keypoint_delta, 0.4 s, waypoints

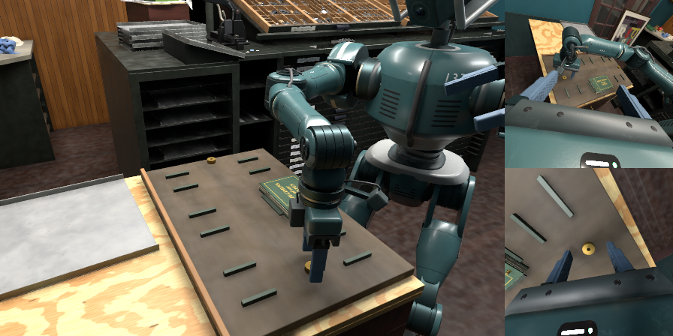R 108 416 462, -1 100 -1, 2 -1 -100, 64. L 320 154 508, -89 42 15, 10 -13 99, 110. Base. Camera 490, 1 47 89, 100 -2 0

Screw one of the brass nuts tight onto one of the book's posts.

R500511500501501476500501524 B500500500
